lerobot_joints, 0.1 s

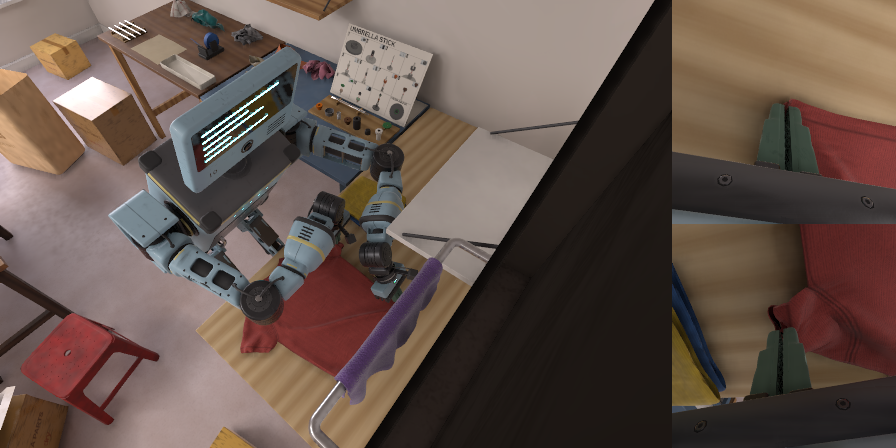R joints 113 -3 -82 100 -97 91 -79, 363 129 854, -4 14 -99, 0 -99 -14, 2. L joints 115 24 -94 90 -124 74 -105, 637 91 802, 48 1 -88, 4 -100 0, 2. Torso joints 331. Base. Camera 798 -365 1854, -38 44 -81, 79 62 -4
{"right_j1.pos": 112.8, "right_j2.pos": -3.1, "right_j3.pos": -82.3, "right_j4.pos": 99.7, "right_j5.pos": -97.2, "right_j6.pos": 91.1, "right_j7.pos": -78.8, "right_grip.pos": 2, "left_j1.pos": 115.3, "left_j2.pos": 23.5, "left_j3.pos": -93.7, "left_j4.pos": 90.1, "left_j5.pos": -124.2, "left_j6.pos": 74.3, "left_j7.pos": -105.2, "left_grip.pos": 2, "t1.pos": 330.6, "forward.pos": 0.0, "left.pos": 0.0, "turn_left.pos": 0.0}

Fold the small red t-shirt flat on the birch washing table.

{"right_j1.pos": 111.8, "right_j2.pos": -3.0, "right_j3.pos": -81.3, "right_j4.pos": 99.2, "right_j5.pos": -96.6, "right_j6.pos": 89.7, "right_j7.pos": -80.0, "right_grip.pos": 3, "left_j1.pos": 115.3, "left_j2.pos": 23.5, "left_j3.pos": -93.7, "left_j4.pos": 90.1, "left_j5.pos": -124.2, "left_j6.pos": 74.3, "left_j7.pos": -105.2, "left_grip.pos": 1, "t1.pos": 330.6, "forward.pos": 0.0, "left.pos": 0.0, "turn_left.pos": 0.0}
